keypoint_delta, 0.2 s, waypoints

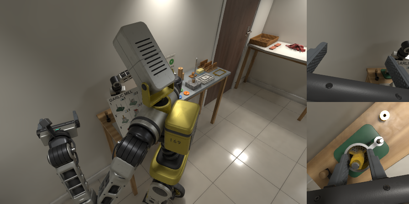R -290 774 1013, -6 94 34, 98 0 19, 34. L -404 460 477, -47 7 88, 88 8 46, 110. Base. Camera 898, -2 63 78, 100 3 0

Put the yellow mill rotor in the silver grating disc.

R500500500495500499506500502 B500500500
